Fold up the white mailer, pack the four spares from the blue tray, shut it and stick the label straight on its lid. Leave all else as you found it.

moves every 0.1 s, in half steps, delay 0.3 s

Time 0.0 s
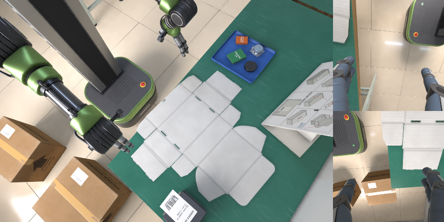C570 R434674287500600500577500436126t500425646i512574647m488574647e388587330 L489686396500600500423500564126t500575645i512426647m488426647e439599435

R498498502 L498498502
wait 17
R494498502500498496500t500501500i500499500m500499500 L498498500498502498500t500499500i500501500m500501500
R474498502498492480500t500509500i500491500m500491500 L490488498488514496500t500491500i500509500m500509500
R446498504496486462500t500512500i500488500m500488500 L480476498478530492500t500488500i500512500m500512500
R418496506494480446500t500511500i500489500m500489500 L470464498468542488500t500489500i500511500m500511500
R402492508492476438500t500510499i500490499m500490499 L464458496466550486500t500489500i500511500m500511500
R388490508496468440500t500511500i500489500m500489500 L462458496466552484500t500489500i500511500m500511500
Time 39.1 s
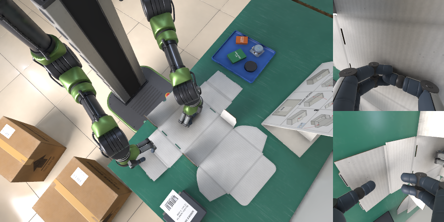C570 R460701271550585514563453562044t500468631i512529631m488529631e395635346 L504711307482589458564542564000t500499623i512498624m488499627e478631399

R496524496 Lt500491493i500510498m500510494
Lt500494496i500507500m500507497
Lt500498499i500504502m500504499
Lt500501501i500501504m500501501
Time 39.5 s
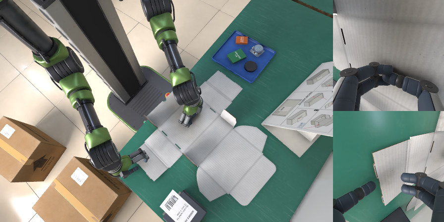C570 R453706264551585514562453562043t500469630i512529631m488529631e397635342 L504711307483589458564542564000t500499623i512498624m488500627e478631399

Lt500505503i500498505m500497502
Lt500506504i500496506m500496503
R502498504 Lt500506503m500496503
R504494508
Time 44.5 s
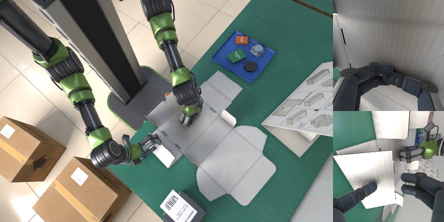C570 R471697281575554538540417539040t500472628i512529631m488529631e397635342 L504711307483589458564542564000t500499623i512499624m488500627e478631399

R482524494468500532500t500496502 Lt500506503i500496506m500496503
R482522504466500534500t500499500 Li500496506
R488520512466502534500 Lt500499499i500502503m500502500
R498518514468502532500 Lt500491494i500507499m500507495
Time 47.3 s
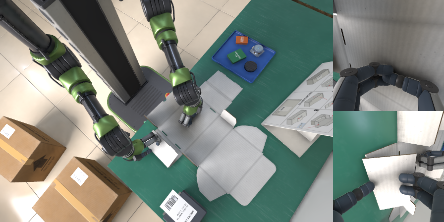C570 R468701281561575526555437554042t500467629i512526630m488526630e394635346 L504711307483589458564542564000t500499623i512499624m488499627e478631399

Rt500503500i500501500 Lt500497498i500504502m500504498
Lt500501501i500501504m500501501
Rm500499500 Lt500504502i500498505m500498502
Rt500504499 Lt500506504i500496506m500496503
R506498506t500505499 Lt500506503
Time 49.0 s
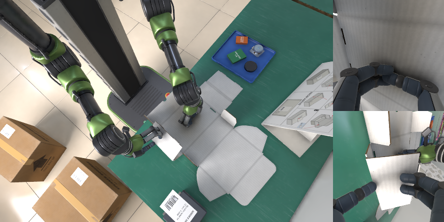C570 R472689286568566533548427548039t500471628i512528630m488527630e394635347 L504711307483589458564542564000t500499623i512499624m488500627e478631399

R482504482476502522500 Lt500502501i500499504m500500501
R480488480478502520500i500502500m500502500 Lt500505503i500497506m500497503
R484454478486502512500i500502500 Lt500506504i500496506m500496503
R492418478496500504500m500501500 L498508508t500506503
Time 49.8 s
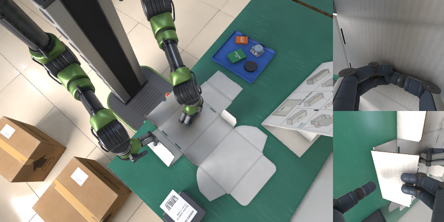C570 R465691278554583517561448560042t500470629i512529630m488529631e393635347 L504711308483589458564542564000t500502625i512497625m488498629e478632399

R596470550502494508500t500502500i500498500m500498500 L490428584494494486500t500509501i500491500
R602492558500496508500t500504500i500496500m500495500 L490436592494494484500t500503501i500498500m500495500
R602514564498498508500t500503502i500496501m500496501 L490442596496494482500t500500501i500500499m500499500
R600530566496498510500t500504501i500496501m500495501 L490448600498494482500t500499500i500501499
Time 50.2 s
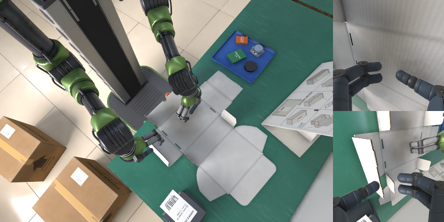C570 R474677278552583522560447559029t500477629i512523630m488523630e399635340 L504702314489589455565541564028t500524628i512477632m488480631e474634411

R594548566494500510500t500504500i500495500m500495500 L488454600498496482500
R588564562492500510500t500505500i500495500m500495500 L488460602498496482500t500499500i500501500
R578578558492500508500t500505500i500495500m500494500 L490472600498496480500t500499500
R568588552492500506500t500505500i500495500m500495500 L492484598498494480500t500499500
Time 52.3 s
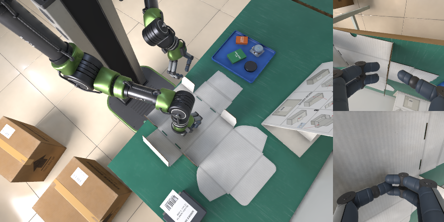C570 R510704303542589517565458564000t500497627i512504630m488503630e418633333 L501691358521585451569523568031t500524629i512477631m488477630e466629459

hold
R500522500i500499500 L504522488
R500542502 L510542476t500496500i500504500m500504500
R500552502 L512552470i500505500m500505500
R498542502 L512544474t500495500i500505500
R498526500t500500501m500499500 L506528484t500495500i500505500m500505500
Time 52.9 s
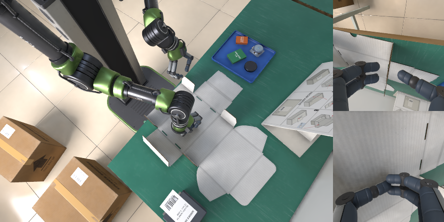C570 R510705303542589517565458564000t500496627i512505630m488504630e418633333 L501691358521585451569523568031t500524629i512477631m488477630e466629458

Rt500501500i500498501m500498499 Lt500498499i500502499m500501499
Rt500503499i500496500m500496498 Lt500498500i500502500m500502500
Rt500505498i500494499m500494497 Lt500498499i500502499
Lt500498501i500503500m500503501
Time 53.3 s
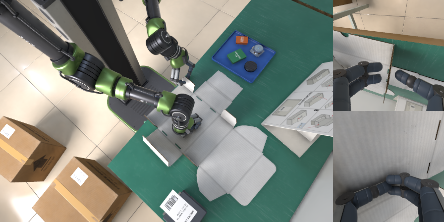C570 R510711303542589517565458564000t500496626i512505628m488504630e420632333 L503699353521585451569523568020t500519629i512482631m488482630e466631452

Ri500494500 Lt500496501i500505500m500504500
Lt500496501m500505500
Lt500495500i500505500m500505500
Lt500495500i500505500m500505500
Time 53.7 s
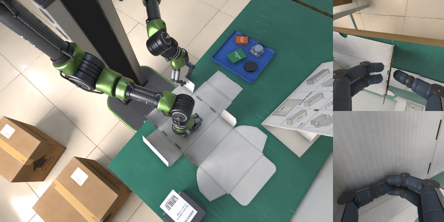C570 R511711303542589517565458563000t500499626i512505627m488503630e420632333 L503700353521584451569523568016t500517629i512484630m488484630e466631452

Lt500495500i500505500m500505500
Lt500495500i500505500m500505500
L500498498t500499500i500505500m500505500
L504492492502500502500t500498498i500501499m500502499
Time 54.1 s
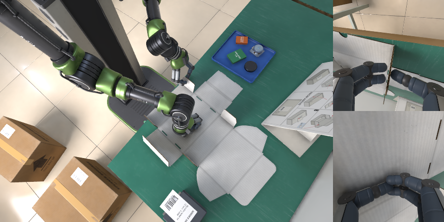C570 R511711303542589517565458563000t500499626i512505627m488503630e420632333 L503700353521584451569523568005t500512629i512490630m488489631e466631452

L510486486506502506500t500494495i500503497m500503497
L520478476510504510500t500491493i500504496m500504496
L528474468514504512500m500505496
L534472460516504514500t500493496i500505498m500506497
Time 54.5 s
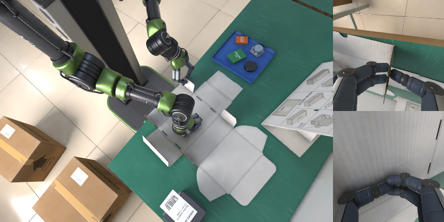C570 R511711303542589517565458563000t500499626i512505627m488503630e420632333 L503699353521585451569523568000t500510630i512493631m488492631e466631452

L540476452518506516500
Rm500495497 L546482448518506518500
L548492446518506518500m500506496
L548504446520506518500
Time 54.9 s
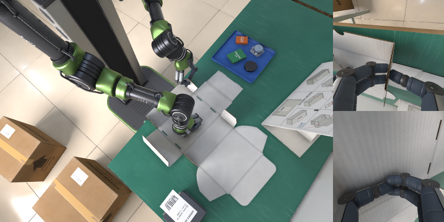C570 R511711303542589517565458564000t500499626i512505627m488503630e420632332 L506696350514589456569523568000t500508628i512493629m488492630e465633444

L548512446520506518500
L542520452518506516500
L536522460516504514500t500495499m500507495
L524520472510504510500
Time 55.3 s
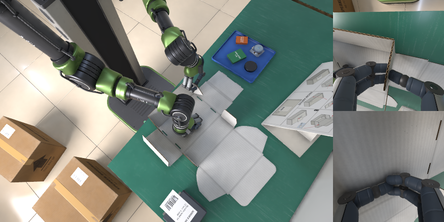C570 R511711303542589517565458563000t500499626i512505627m488503630e420632332 L513694342503594466569523568000t500507627i512493629m488492631e468635429

hold
L494498506496500496500
L474482528488496488500t500497499i500505498m500506496
L458476544480494480500t500499499i500502499m500502498
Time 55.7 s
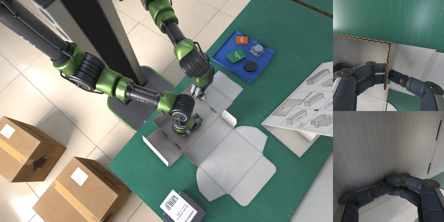C570 R511711303542589517565458563000t500499626i512505627m488503630e420632332 L519697336494597475569523569000t500507627i512493630m488492631e474635416

L450480552478492478500t500501500i500499500m500499500
L458488546482494482500t500502500i500498499m500498500
L470490534488496488500t500503500i500497499m500497500
L484466526t500504499i500496499m500496500
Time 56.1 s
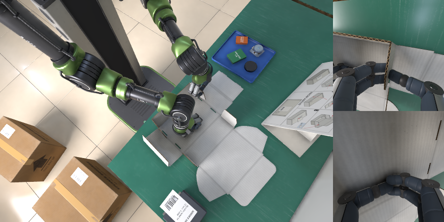C570 R511711303542589517565458563000t500499626i512505627m488503630e420632332 L517695338498595470569523568000t500507628i512492631m488492631e471635422

L498440520t500513500i500488500m500488500
L518430502500500502500t500513501i500488501m500488500
L540440476504502508500
L560458448506504512500t500505501
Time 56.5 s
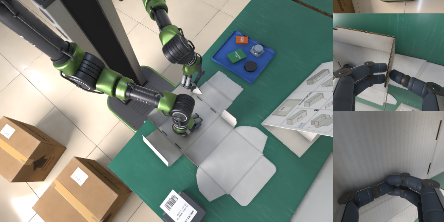C570 R511711303542589517565458563000t500499626i512505627m488503630e420632332 L511693345507592463569522568004t500511628i512489630m488489631e467635434

L574472430510504514500i500498500
L582484418510504514500
L586492412510504512500
L586502412512504512500
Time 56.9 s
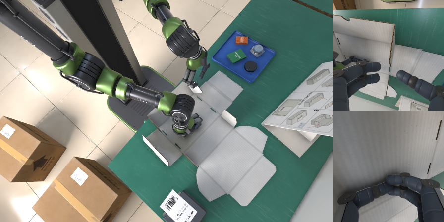C570 R511711303542589517565458563000t500499626i512505627m488503630e420632332 L516683343504593463569524568028t500523629i512478631m488477631e468635430

L584512412514504512500
L582524412516504512500
L580532412516504512500
L574536418516506510500
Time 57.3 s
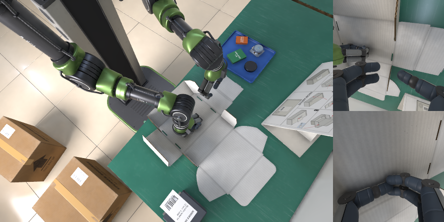C570 R511711303542589517565458563000t500499626i512505627m488503630e420632332 L530681329496595469569525568030t500524629i512477631m488477631e479634409

L566534428516504508500
L548526448512504506500
L532518466508502504500
L516510482
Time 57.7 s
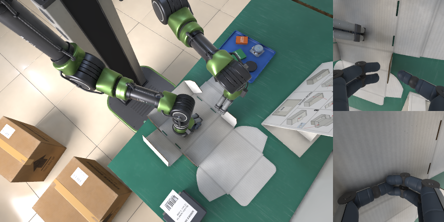C570 R511711303542589517565458563000t500499626i512505627m488503630e420632333 L544686315488597478569524568030t500524629i512477631m488477631e493625388

hold
hold
hold
hold
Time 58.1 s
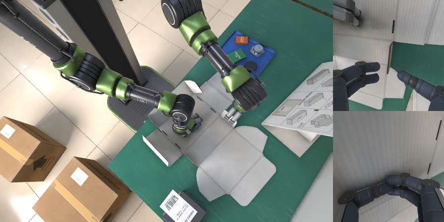C570 R511711303542589517565458563000t500499626i512505627m488503630e420632333 L551689308484597484569523568030t500524629i512477631m488477631e501616376

L494526494
L490550488500502500500t500496500i500504500m500504500
L488562488t500495500i500505500m500505500
L490552490i500505500m500505500
L494532494t500500501i500501500m500501500
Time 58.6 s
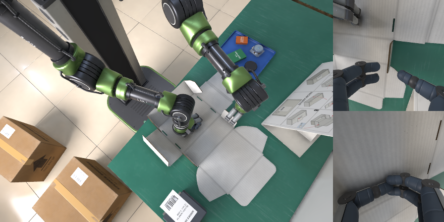C570 R511711303542589517565458563000t500499626i512505627m488503630e420632333 L551690307484597484569523568030t500524629i512477631m488477631e501616376

Lt500498499i500502499m500502499
Lt500497500i500502500m500503500
Lt500497499m500502499
Lt500498500i500503500m500503500
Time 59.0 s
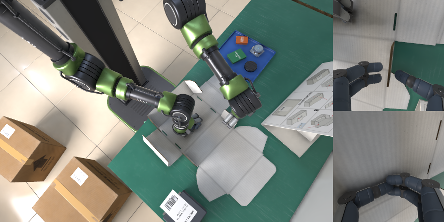C570 R511711303542589517565458563000t500499626i512505627m488503630e420632333 L549699306484597484570523568021t500520629i512482631m488481631e503612372

Lt500496500i500505500m500505500
hold
Lt500496500i500505500m500505500
Lt500496500i500505500m500505500
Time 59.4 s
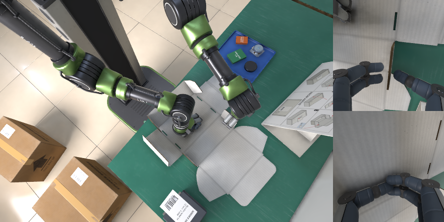C570 R511711303542589517565458563000t500499626i512505627m488503630e420632333 L549700305484597484570523568016t500517629i512484630m488484630e503612371

Lt500496500i500505500m500505500
Lt500496500i500505500m500505500
Lt500496500i500505500m500505500
Lt500499500i500501500m500501500
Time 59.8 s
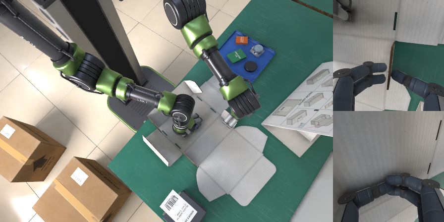C570 R511711303542589517565458563000t500499626i512505627m488503630e420632333 L549700305484597484570523568006t500513629i512489630m488489630e503612371

Lt500497497i500502498m500502498
Lt500494495i500504496m500504496
L498498500t500493494i500505496m500505496
L494492504498500498500t500493496i500505497m500505497
L488484510m500505498
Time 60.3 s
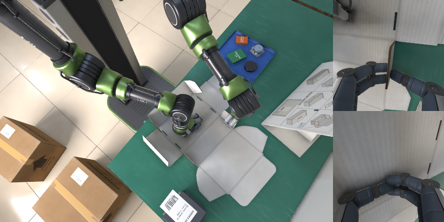C570 R511711303542589517565458563000t500499626i512505627m488503630e420632333 L549700305484597484570523568000t500510629i512493631m488493631e503612371

L480476520494498494500
L472472528494498494500
L462472538492496492500
L456476546490496492500
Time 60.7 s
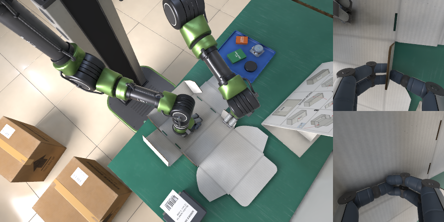C570 R511711303542589517565458563000t500499626i512505627m488503630e420632333 L549699306485597483570523568000t500509628i512493630m488493630e502614373

L452484550490496490500
L450494552490496490500
L448504554490496490500
L450516552490496490500
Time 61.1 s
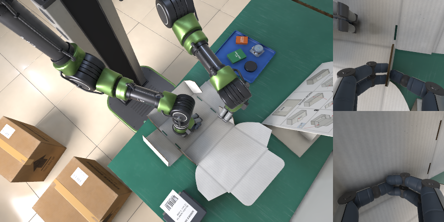C570 R511711303542589517565458563000t500499626i512505627m488503629e420632333 L544695311489597479570523568000t500509628i512494630m488493630e494623384

L452528552490496492500
L456534546492498492500
L466532536494498494500
R492508500t500503499 L478524524
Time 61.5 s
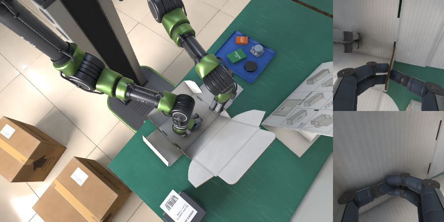C570 R511711303542589517565458563000t500499626i512505627m488503629e420632333 L536694318496596472570523568000t500509628i512494630m488493630e485630397

R484478498498500502500t500497501i500500502m500501499
R476442494496500504500t500486503i500510503m500512501
R468414484492500506500t500481503i500515502m500517501 L496506504
R460400478488502510500t500482503i500516502m500517501
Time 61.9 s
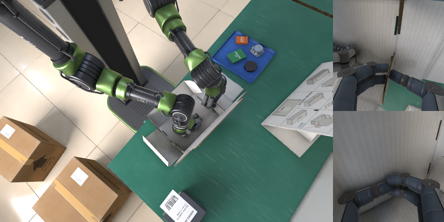C570 R511711303542589517565458563000t500499626i512505627m488503630e420632333 L531699324500595468570523568000t500509628i512494630m488493630e479633406

R450408468484502514500t500488501i500511501
R442420458478502520500
R436434448476500524500
R430446442474500524500m500501500
